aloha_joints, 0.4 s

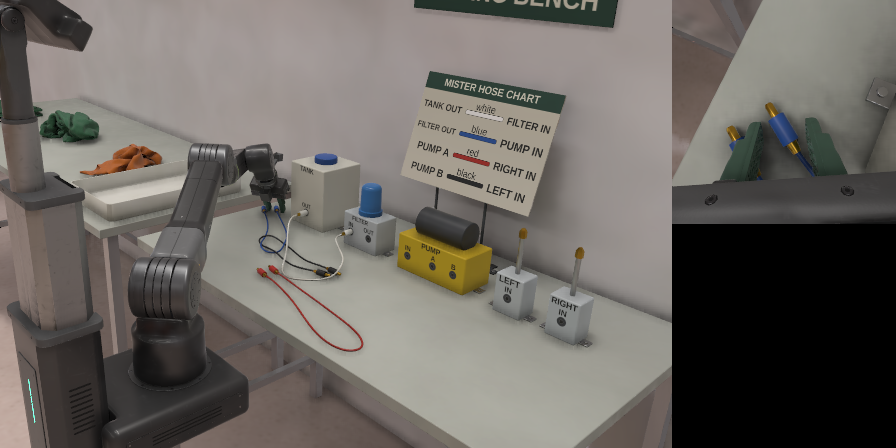R joints -44 79 17 -10 55 19, 752 546 16, 44 24 -87, 49 -87 1, 37. Torso joints 399. Base. Camera -521 -1098 774, 64 68 -36, 74 -67 3
[-0.776, 1.380, 0.301, -0.171, 0.959, 0.330, 0.34, 0.399, 0.000, 0.000, 0.000]

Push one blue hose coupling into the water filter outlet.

[-0.776, 1.380, 0.301, -0.171, 0.959, 0.330, 0.00, 0.399, 0.000, 0.000, 0.000]
